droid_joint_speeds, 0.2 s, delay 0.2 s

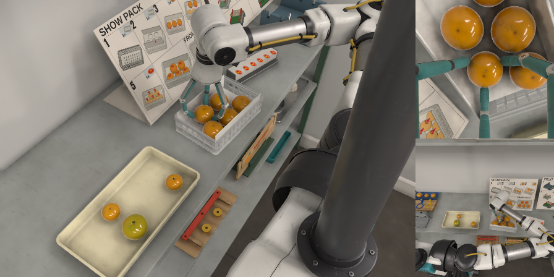R joints 100 78 -96 133 85 -87 -65, 468 -349 883, 8 -3 -100, -50 86 -6, 53, tips 0 -33 199, 29 17 199, -29 16 199. Torso joints 286. Base. Camera 15 230 1628, 39 -52 -76, -79 -61 1

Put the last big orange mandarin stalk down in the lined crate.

[0.00, 0.00, 0.00, 0.01, 0.00, 0.00, 0.01, 0.66, 0.000, -0.014, 0.000, 0.006, 0.003, 0.000, -0.005, 0.005, 0.000, 0.000, 0.000, 0.000, 0.00]
